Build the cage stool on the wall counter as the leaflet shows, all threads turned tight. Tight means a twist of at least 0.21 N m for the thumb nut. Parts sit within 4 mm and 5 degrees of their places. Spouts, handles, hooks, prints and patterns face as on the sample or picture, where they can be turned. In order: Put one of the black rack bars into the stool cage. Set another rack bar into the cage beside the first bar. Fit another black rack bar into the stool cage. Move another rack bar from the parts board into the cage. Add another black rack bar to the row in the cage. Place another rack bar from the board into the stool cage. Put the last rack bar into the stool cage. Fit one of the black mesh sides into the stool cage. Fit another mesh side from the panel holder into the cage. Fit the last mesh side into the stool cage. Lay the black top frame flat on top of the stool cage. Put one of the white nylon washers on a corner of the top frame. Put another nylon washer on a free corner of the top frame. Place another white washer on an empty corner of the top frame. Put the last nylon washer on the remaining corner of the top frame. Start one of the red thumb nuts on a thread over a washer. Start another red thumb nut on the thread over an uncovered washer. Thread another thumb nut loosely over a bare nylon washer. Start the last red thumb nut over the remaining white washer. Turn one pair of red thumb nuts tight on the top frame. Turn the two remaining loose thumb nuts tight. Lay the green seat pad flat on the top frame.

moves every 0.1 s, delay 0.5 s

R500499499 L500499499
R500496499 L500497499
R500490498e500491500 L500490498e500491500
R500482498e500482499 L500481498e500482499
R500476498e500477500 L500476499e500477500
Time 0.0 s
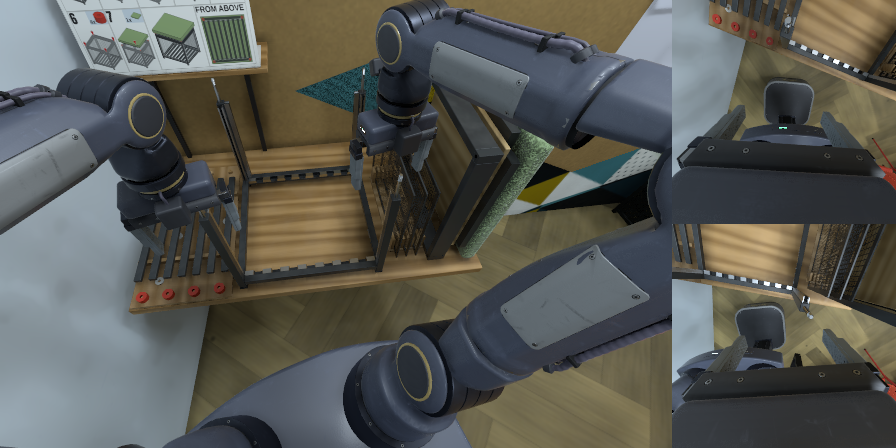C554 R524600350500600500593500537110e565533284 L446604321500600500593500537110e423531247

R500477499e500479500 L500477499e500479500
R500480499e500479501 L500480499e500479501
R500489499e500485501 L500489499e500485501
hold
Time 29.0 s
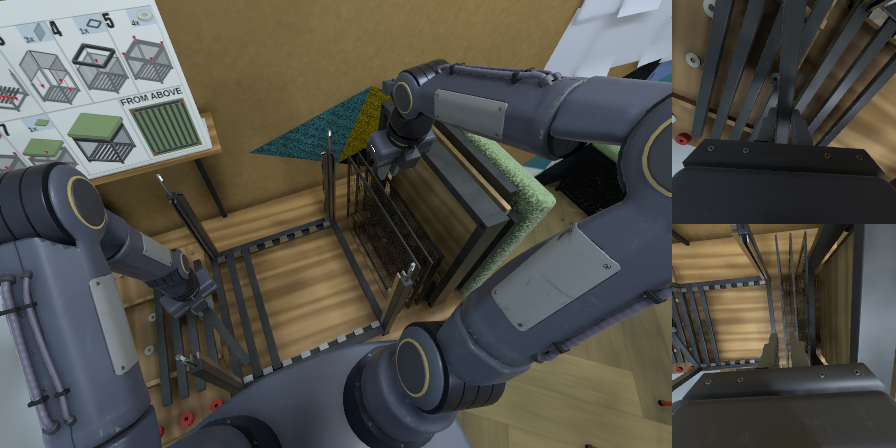C554 R528618370492597524593498537016e564533289 L418697325500600500571500571020e425563303

L533505519497517498500
L528505517498515498500
L523504514499512498500
L516502510499508498500
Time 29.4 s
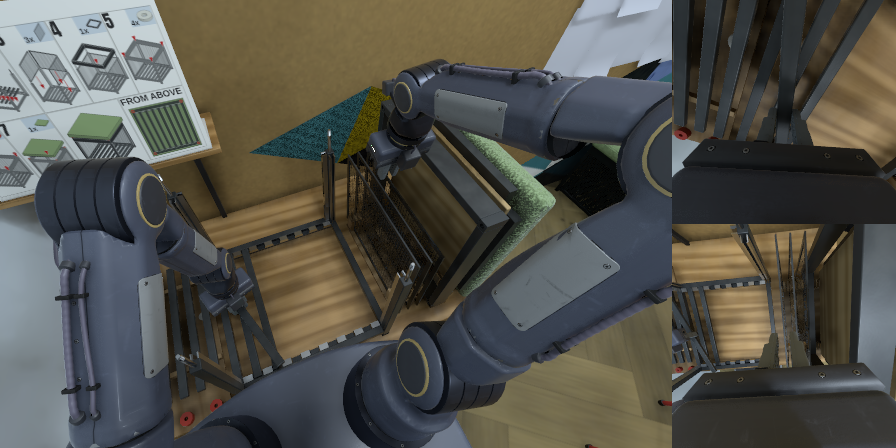C554 R528618370492597524593498537016e564533289 L439698327501600498577501564020e441564306

L507500504499504499500
hold
L500499499
hold
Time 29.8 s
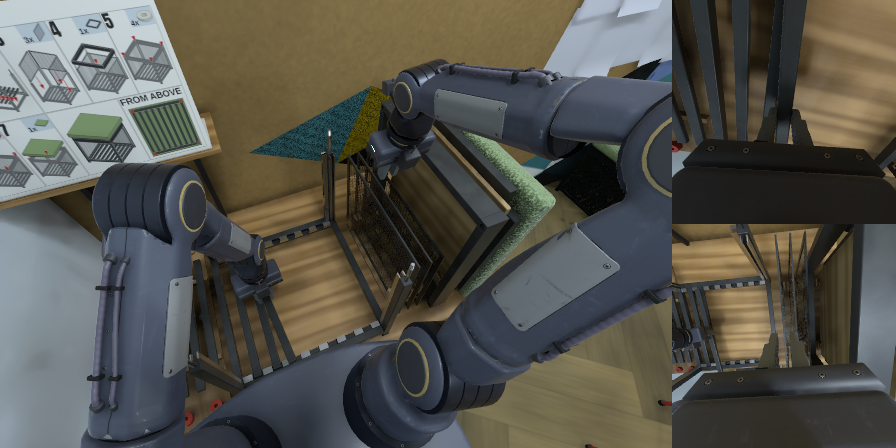C554 R528618370492597524593498537016e564533289 L454700334502600493590501544020e449569309

hold
L499499499
L499504500
L498514500
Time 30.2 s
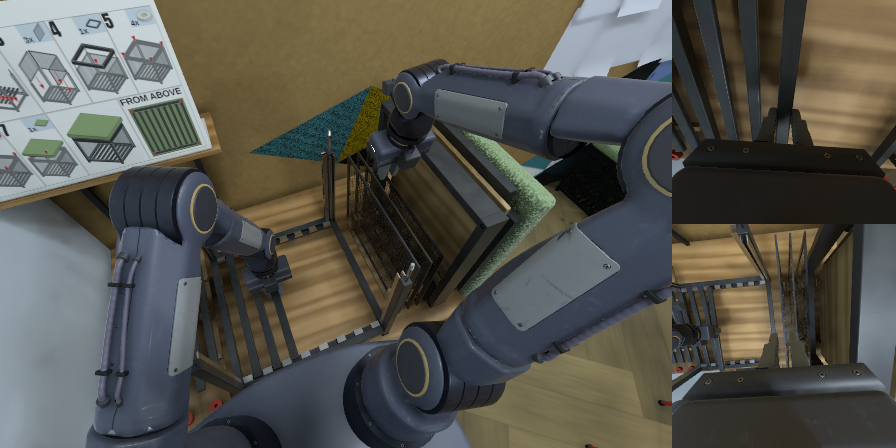C554 R528618370492597524593498537016e564533289 L459701337503600491593500537020e450571310

L498518502501499500500
L497516504503499501500
L497511504505500502500
L499510501506500503500
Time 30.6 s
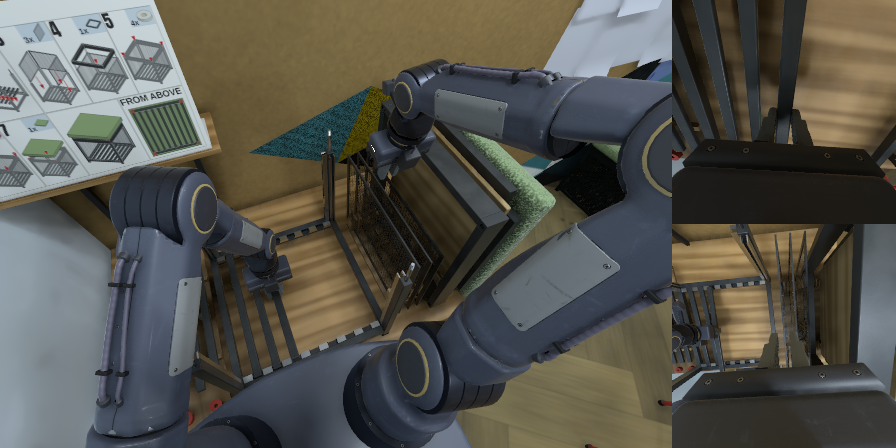C554 R528618370492597524593498537016e564533289 L459701337503600492593500537020e450571310

L500508500505500502500
L500504499
hold
hold
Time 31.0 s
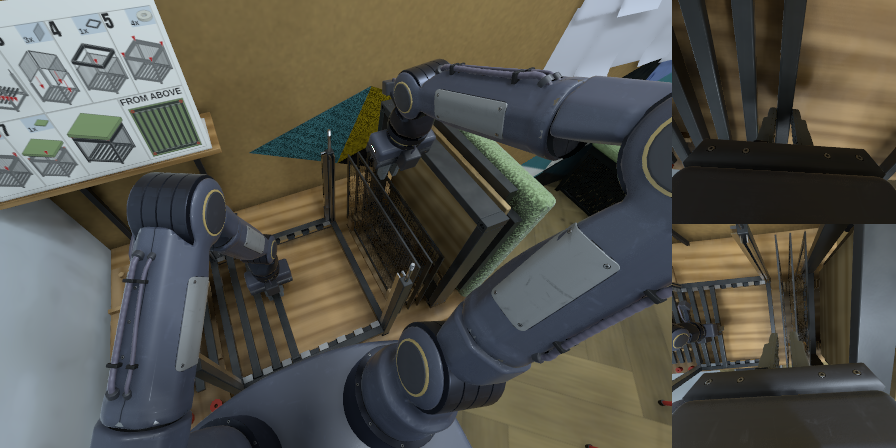C554 R528618370492597524593498537016e564533289 L458708339502600494593500538021e451577313

hold
L499500499500500500510
hold
L499501499
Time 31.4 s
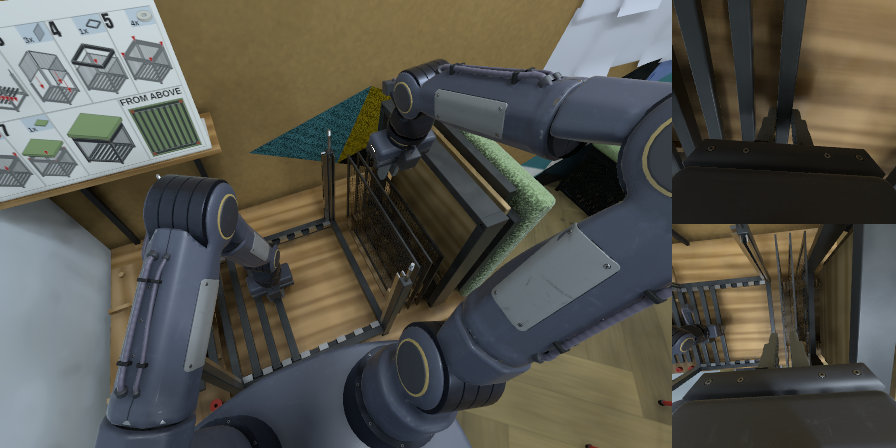C554 R528618370492597524593498537016e564533289 L458711339500600500593500538021e455579314

L500499499
L499489499
L498475498
L489463495
L477461491
L462473487
L451488483
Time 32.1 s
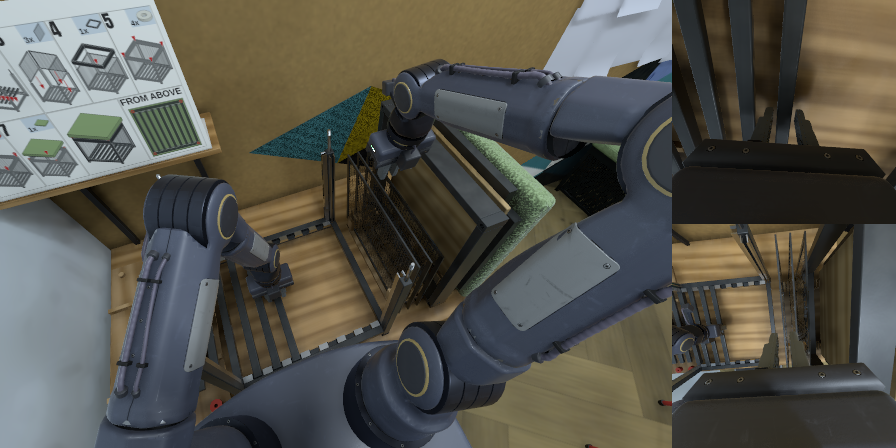C554 R528618370492597524593498537016e564533289 L458711339500600500593500537030e454579314

L445497481
L445499481
L446500482
L445500482
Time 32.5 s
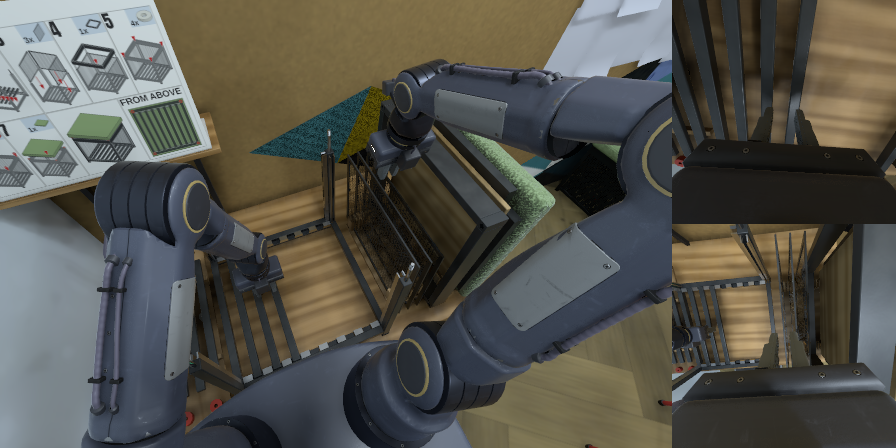C554 R528618370492597524593498537016e564533289 L451696337500600500593500537030e450567308

L447500482
L446500481
L447500482
L447500482
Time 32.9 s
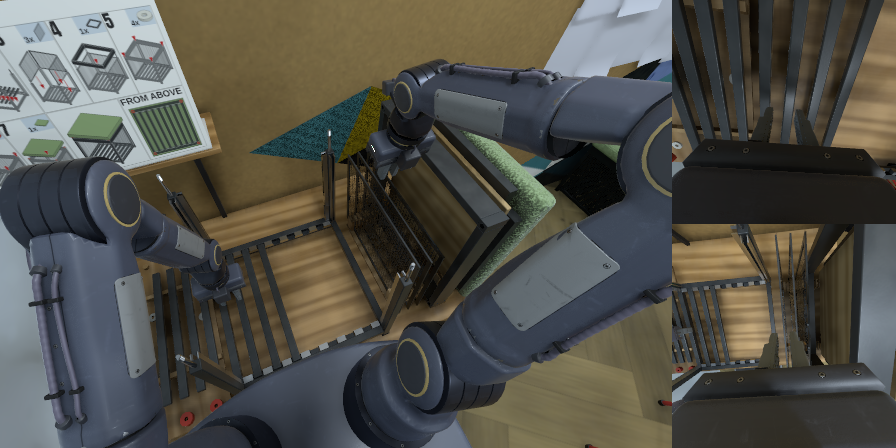C554 R528618370492597524593498537016e564533289 L428695330500600500593500537030e433563304

L447503482
L452508484
L469514489
L485518494
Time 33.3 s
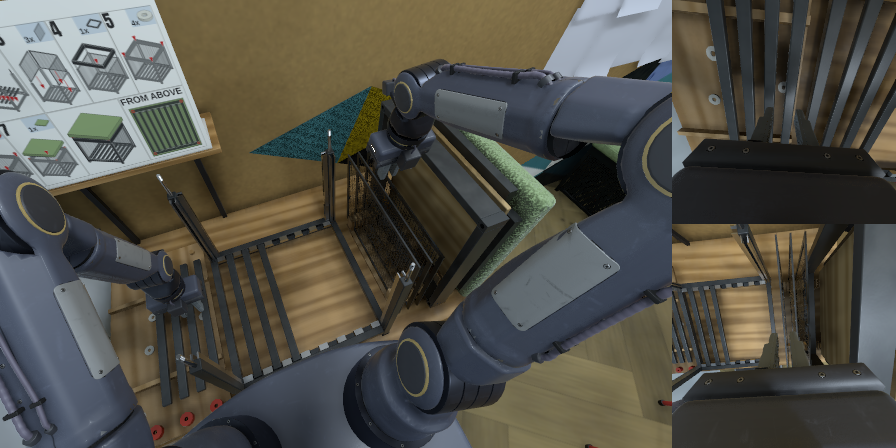C554 R528618370492597524593498537016e564533289 L405695323500600500593500537030e414563298

L496513498
hold
hold
hold
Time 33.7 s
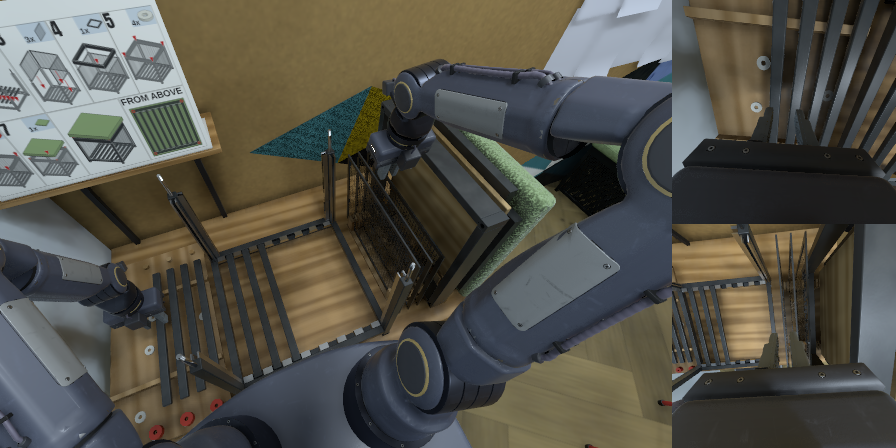C554 R528618370492597524593498537016e565533289 L384698316500600500593500538030e399566290

hold
hold
hold
hold
L501511499
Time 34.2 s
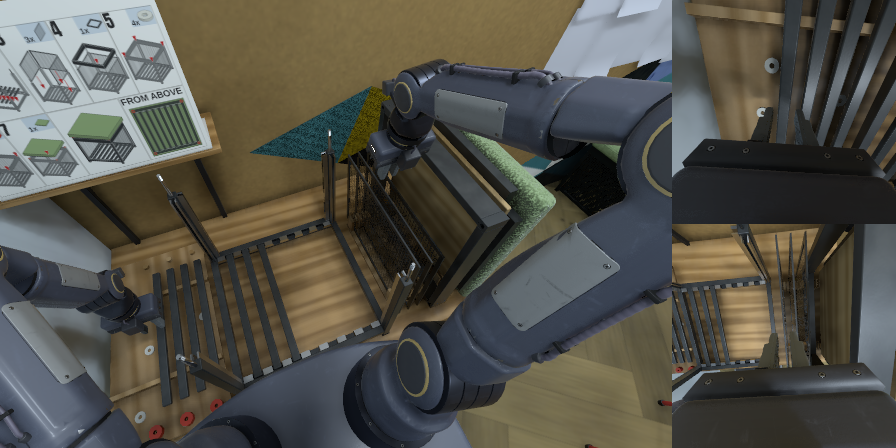C554 R528618370492597524593498537016e565533289 L382702315500600500593500537030e395570291

L501521499
L501525499
L500521500
L501512499
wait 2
L500499499501500500479
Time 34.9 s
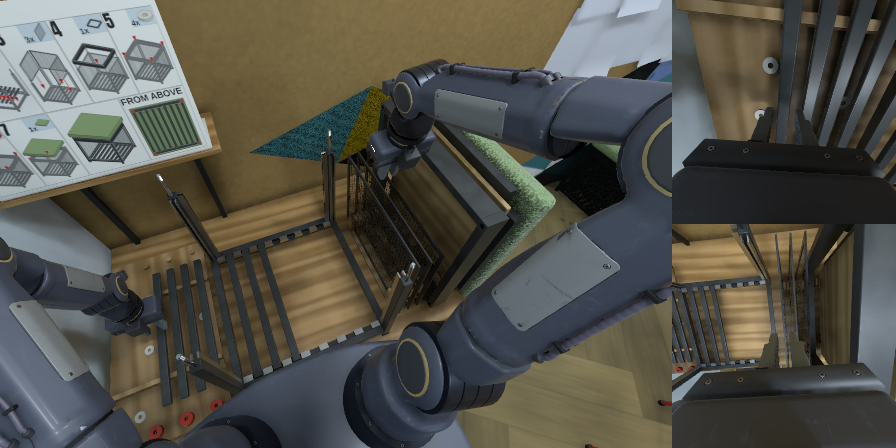C554 R528618370492597524593498537016e564533289 L382707315500600500593500538030e394574293

hold
hold
hold
hold
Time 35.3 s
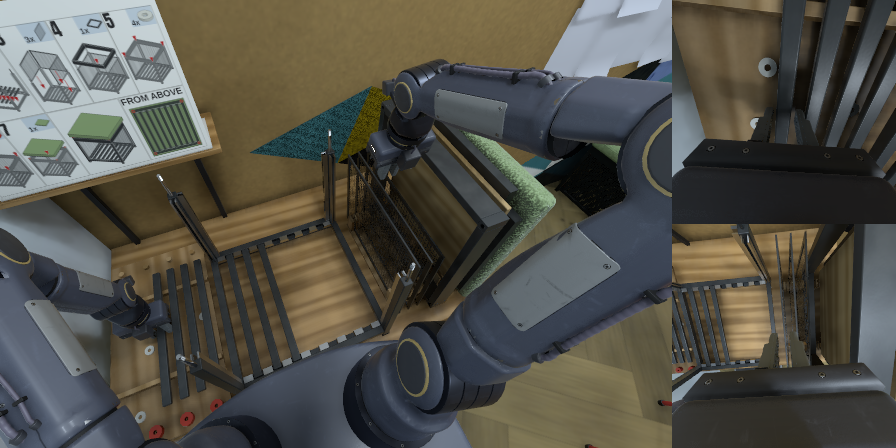C554 R528618370492597524593498537016e565533289 L382713315500600500593500538030e393579295

hold
hold
hold
hold
hold
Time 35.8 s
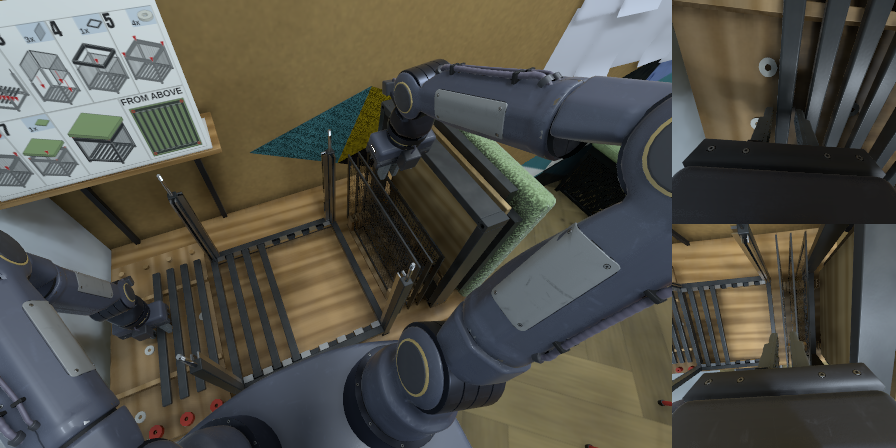C554 R528618370492597524593498537016e565533289 L382713315500600501593500538030e393579294

L500487502
L501474504
L511465508500495500500
L524466511499489500500
L535476514499485500500
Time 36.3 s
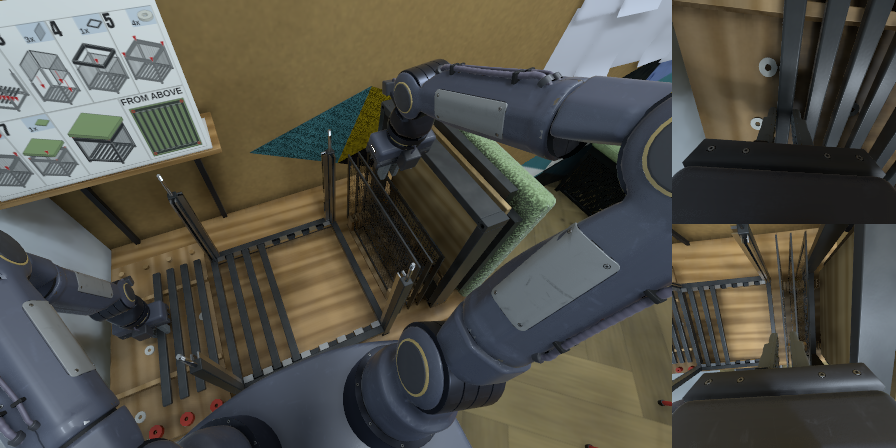C554 R528618370492597524593498537016e565533289 L382713315500600501593500538021e393579294

L543488515500483500500
L549495513500482500500
L552496511500484500500
L555496506500488500500
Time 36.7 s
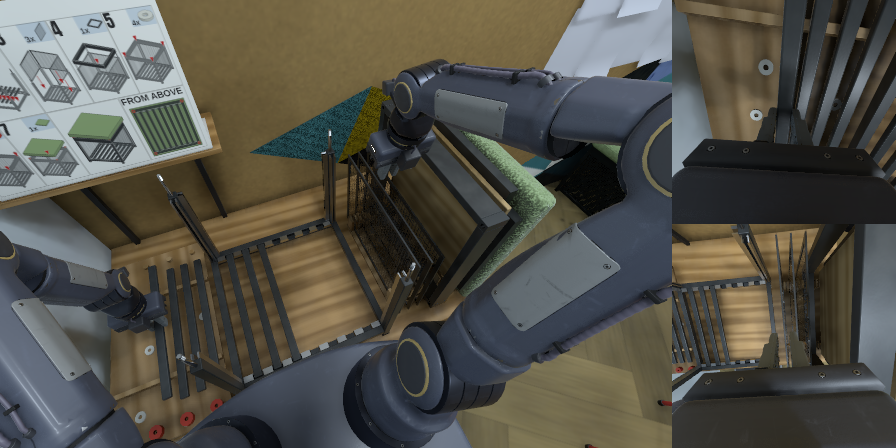C554 R528618370492597524593498537016e565533289 L385702318500600501591500542020e396572293

L557498501500492500500
L558499499500497499500
L555500500500502499500
L554502506499507499500
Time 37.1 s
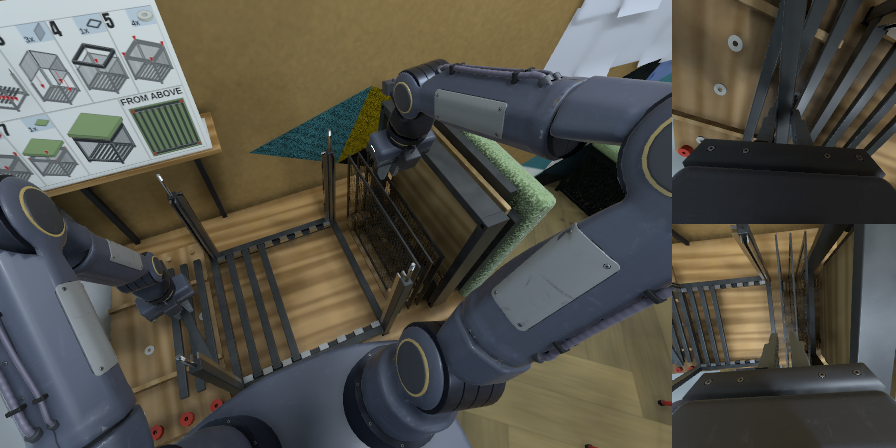C554 R528618370492597524593498537016e564533289 L404697324500600500577500564020e412565299

L554503513498511499500
L553504520498514498500
L549505524498516497500
L548506526497517497500
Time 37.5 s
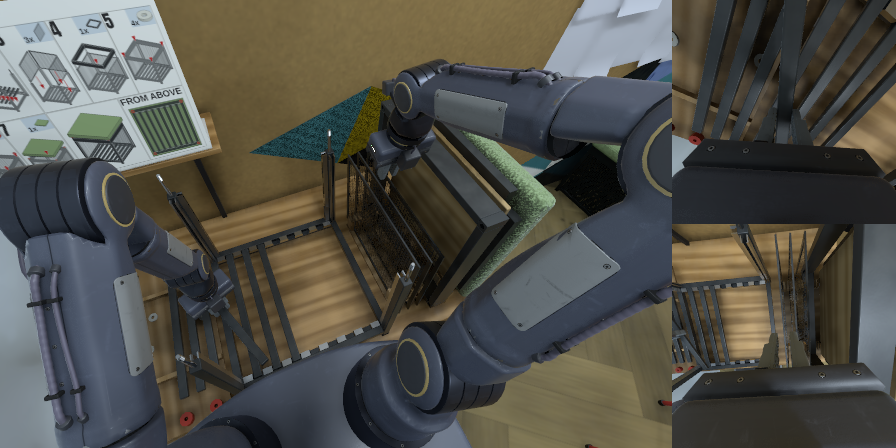C554 R528618370492597524593498537016e564533289 L428697325500600500571500571020e431563304

L544505524497515498500
L535504519498512499500
L524502513499509499500
L512501506500505499500
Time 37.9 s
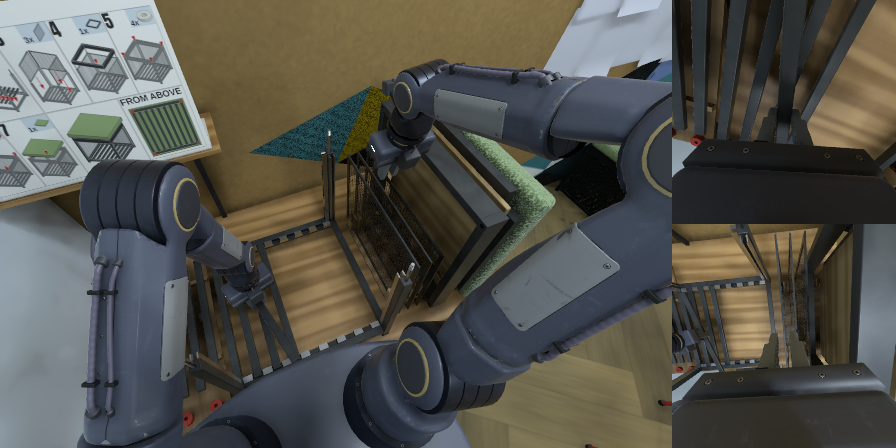C554 R528618370492597524593498537016e564533289 L451699331502600497582501558020e448565307

hold
L500499499
hold
L499500499
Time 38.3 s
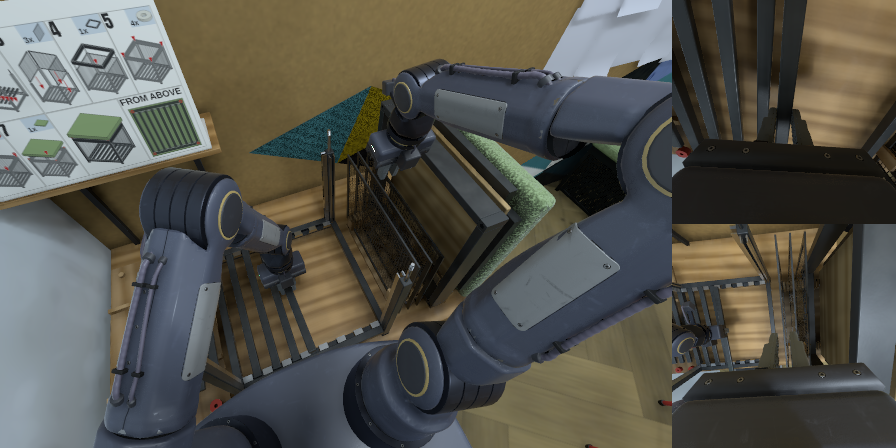C554 R528618370492597524593498537016e564533289 L468701341503600492592501539020e458572310

L498508500
L497516502501499500500
L497517504503499501500
L497513504504500502500
L498511502505500502500
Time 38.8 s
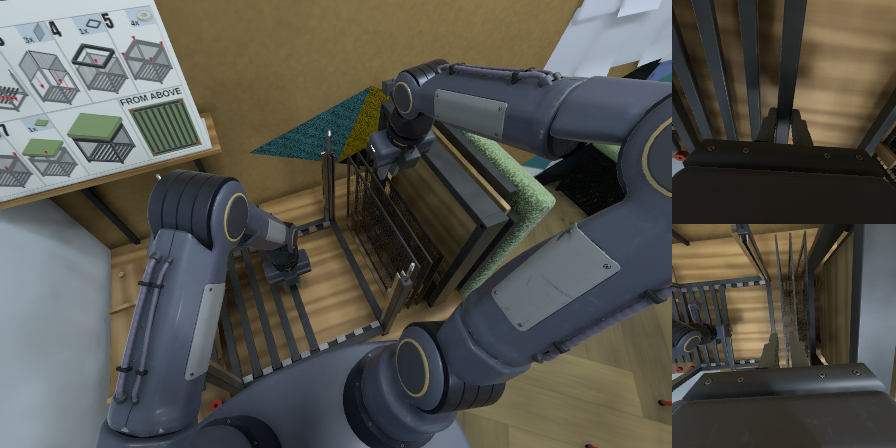C554 R528618370492597524593498537016e564533289 L471701342503600492593500537020e459574311

L499510500506500502500
L499505500
hold
hold
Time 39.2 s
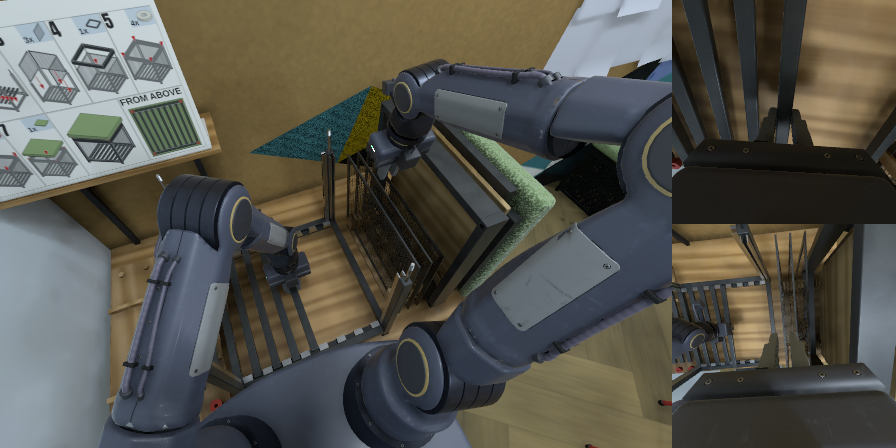C554 R528618370492597524593498537016e564533289 L470707343503600493593500538020e460578312

L499499500500500500510
L499498500
hold
L500496499
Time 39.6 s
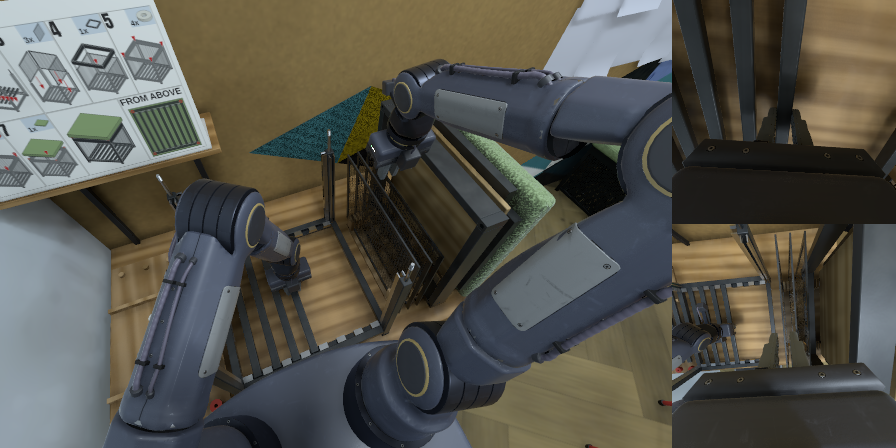C554 R528618370492597524593498537016e564533289 L469711344500600500593500537021e463581313

L500488498
L498477497
L490467496
L481464493
L467473488
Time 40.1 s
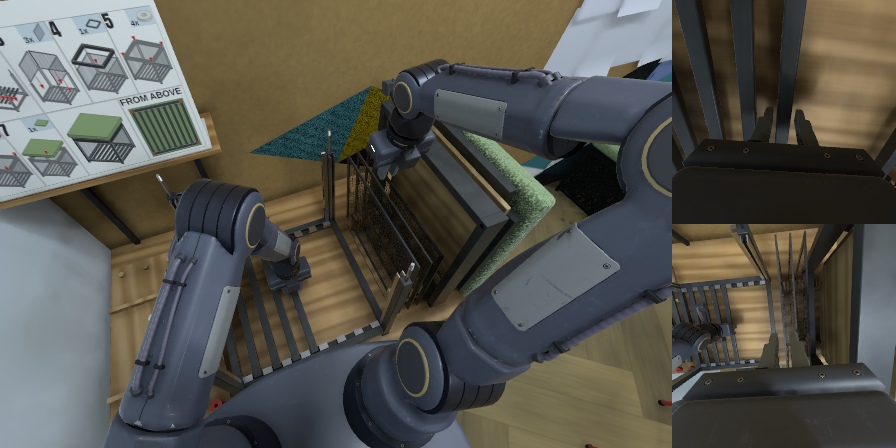C554 R528618370492597524593498537016e564533289 L469711344500600500593500537030e463581313

L456486485
L450495483
L450499483
L451500483
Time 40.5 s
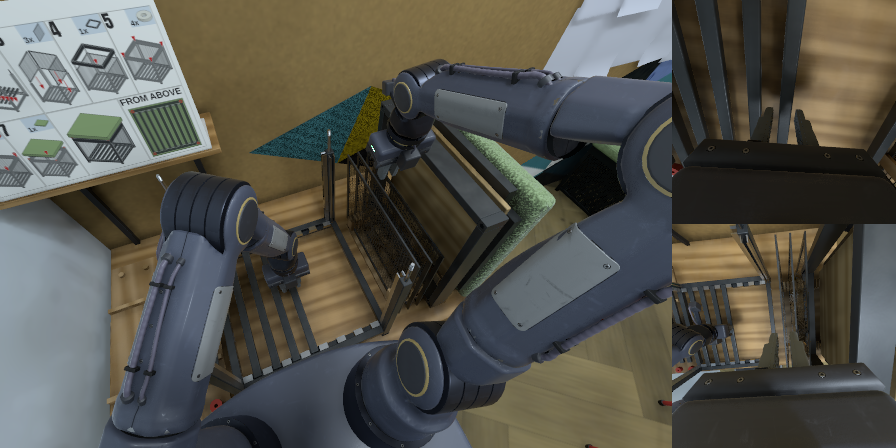C554 R528618370492597524593498537016e564533289 L468702343500600500593500537030e461573310

L451500483
L450500482
L450500482
L451500483
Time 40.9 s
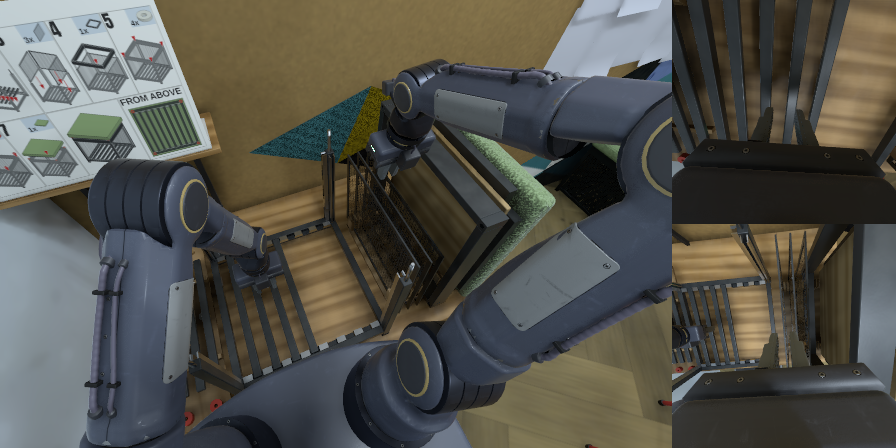C554 R528618370492597524593498537016e564533289 L451695338500600500593500537030e449564306

L450500483
L451500483
L452500483
L453504484
